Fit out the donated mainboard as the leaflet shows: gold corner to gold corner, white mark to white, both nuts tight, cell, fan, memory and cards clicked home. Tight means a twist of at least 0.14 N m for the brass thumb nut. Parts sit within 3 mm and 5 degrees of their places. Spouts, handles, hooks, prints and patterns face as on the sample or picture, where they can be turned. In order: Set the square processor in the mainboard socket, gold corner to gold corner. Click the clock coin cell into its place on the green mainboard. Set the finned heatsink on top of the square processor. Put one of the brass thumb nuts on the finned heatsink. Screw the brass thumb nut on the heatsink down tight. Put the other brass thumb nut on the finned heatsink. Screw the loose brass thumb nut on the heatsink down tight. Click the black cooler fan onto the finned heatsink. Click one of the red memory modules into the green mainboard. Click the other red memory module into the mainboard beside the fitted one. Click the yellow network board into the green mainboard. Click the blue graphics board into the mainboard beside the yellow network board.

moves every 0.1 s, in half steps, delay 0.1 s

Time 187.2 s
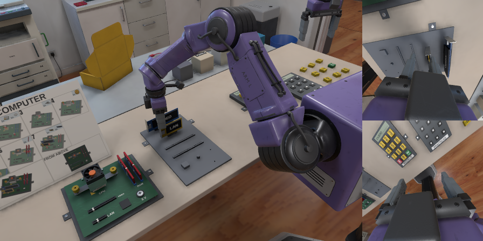C538 R614602487500600500600500508094e691561458 L470656447499600500475500597038e523555400

L532508545502456499500
L528508540502462499500
L523508531502468499500
L514506521500480500500
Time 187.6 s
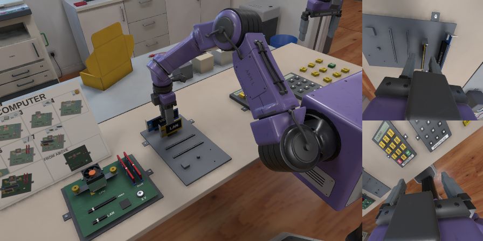C538 R614602487500600500600500508094e691561458 L475658454500600500451500587038e528558406

L507504510500488500500
hold
L501500502
hold
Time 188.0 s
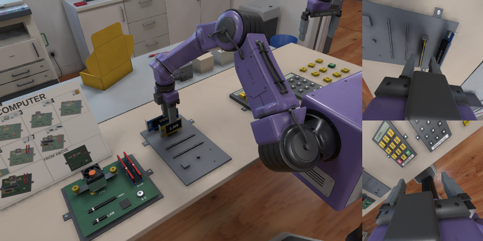C538 R614602487500600500600500508094e691561458 L476659456500600500445500583038e529559407

hold
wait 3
L499504498500500500484
L501512498
L501528498
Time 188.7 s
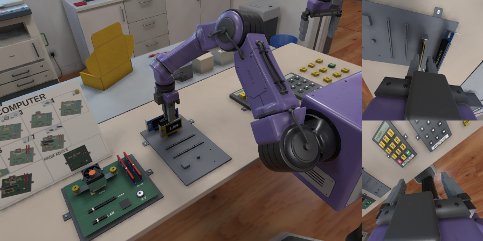C538 R614602487500600500600500508094e691561458 L477659456499600500445500583022e529560407

L501544498
L499548498
L499544498
L500530500502500499500
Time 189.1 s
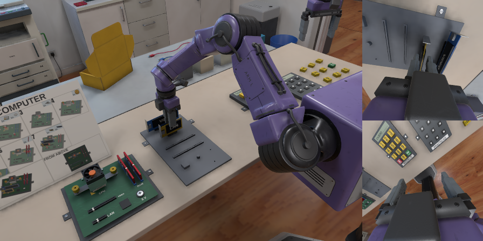C538 R614602487500600500600500508094e691561458 L477665456500600500445500583022e528562409

L502520499
hold
hold
hold
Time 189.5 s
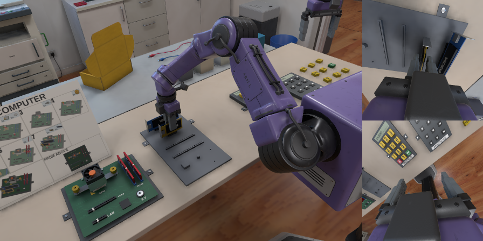C538 R614602487500600500600500508094e691561458 L477669456500600501445499583022e527564410

L500500500500500500478
hold
hold
hold
hold
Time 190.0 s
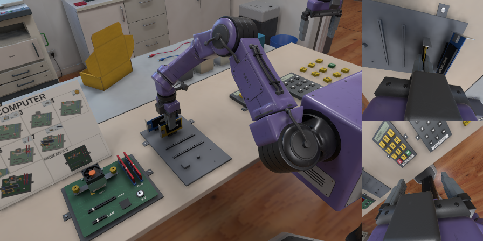C538 R614602487500600500600500508094e691561458 L477669456500600501445499583008e527564410

hold
L500498500
L500494500
L500486500
L499476498
L496462493
L491452482
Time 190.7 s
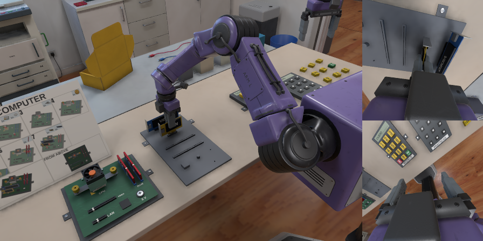C538 R614602487500600500600500508094e691561458 L477667456500600501445499583008e527563410

L478450461
L465454435
L451464410
L442474394
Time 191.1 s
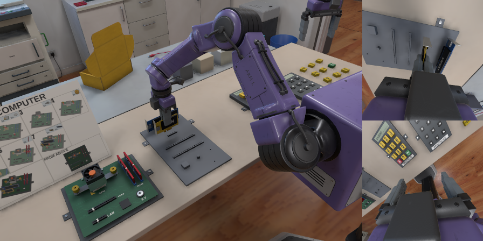C538 R614602487500600500600500508094e691561458 L473658448500600501445499583008e527558405

L437482385
L437486383
L437490383
L437492383
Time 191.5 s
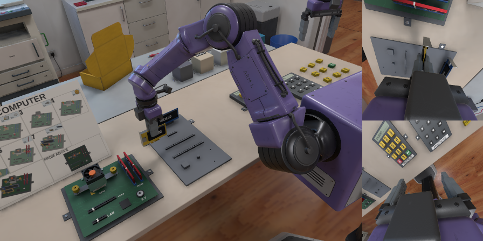C538 R614602487500600500600500508094e691561458 L462655429500600501445499583008e522552396

L436496381
L436496381
L436498381
L434500382498500501500
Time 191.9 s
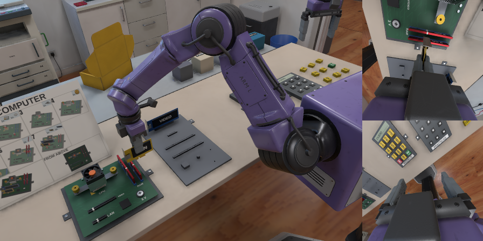C538 R614602487500600500600500508094e691561458 L451655409500600501445499583008e515549386

L434504382
L435508383
L437514383
L437520385
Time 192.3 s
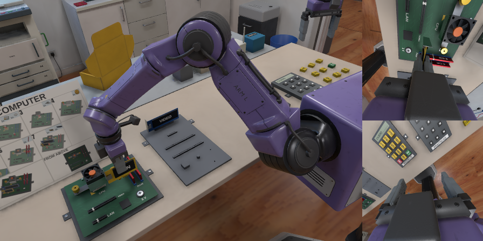C538 R614602487500600500600500508094e691561458 L439655389500600501445500583008e507550377

L438526387
L442528392
L451530410
L463528431
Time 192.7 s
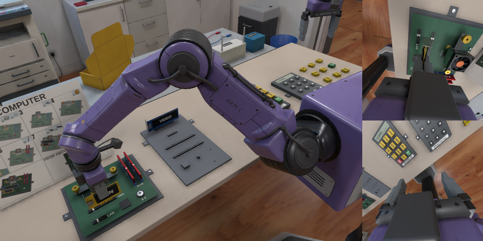C538 R614602487500600500600500508094e691561458 L430659372501600501445500584008e498555367

L478522459
L489512478
hold
L500500500
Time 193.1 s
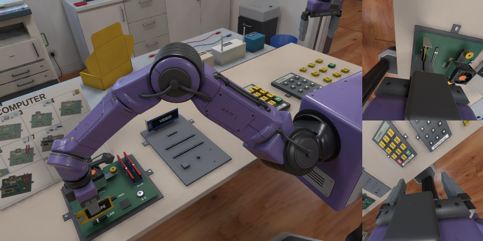C538 R614602487500600500600500508094e691561458 L425664362500600500445500583008e493559363

hold
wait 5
L499502498
L498506499
L498510499
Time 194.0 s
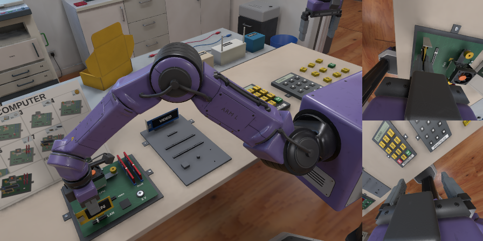C538 R614602487500600500600500508094e691561458 L425664362500600500445500584008e493559363

L500512500
hold
L504506501
hold
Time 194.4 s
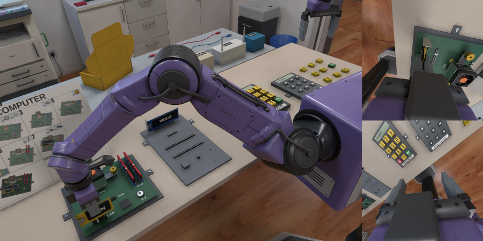C538 R614602487500600500600500508094e691561458 L425665362500600500445500584008e492560363

L505502503
L502504501
L500506500
hold
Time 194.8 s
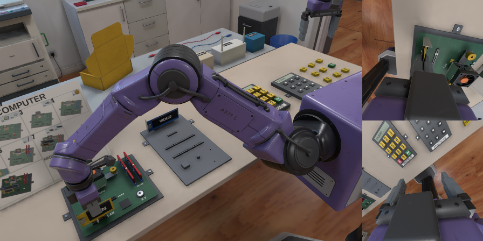C538 R614602487500600500600500508094e691561458 L425666362500600500445500584008e492560363

hold
hold
L500498500
hold
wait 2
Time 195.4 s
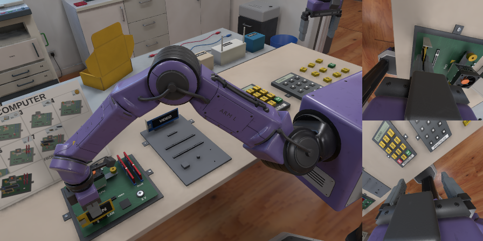C538 R614602487500600500600500508094e691561458 L425667362500600500445500584008e492561363

L500502500
L500506500
L500514500
L500520500
L500526500
L500534500
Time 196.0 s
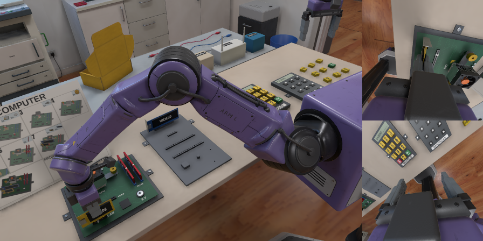C538 R614602487500600500600500508094e691561458 L425667362500600500445500584008e491561363

L500538500
L498540501
L498540501
hold
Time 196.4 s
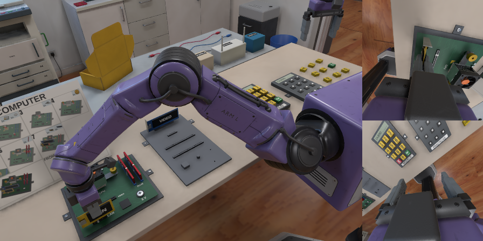C538 R615602487500600500600500508094e691561458 L425667362499600500445500584008e491562363

hold
L500528500
L500518500
L500506500
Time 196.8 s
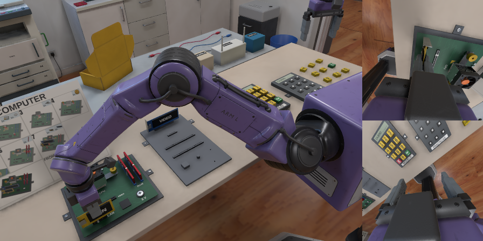C538 R615602487500600500600500508094e691561458 L425667362499600500445500584008e491562363

L500498500
L501496502
hold
L501494502
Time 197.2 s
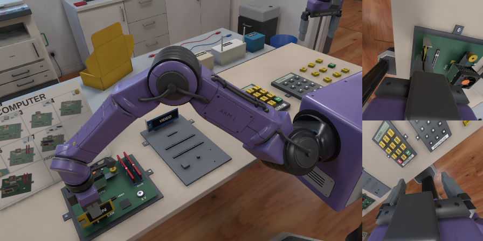C538 R614602487500600500600500508094e691561458 L425667362500600500445500584008e492561363

hold
hold
L501496502499500498512
hold
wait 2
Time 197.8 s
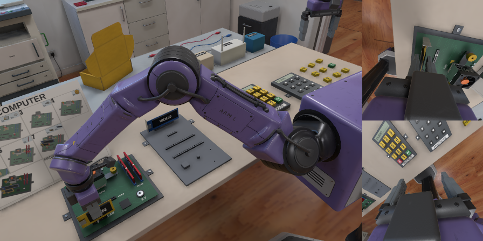C538 R614602487500600500600500508094e691561458 L425667362500600500445500584020e492561363

hold
hold
hold
hold
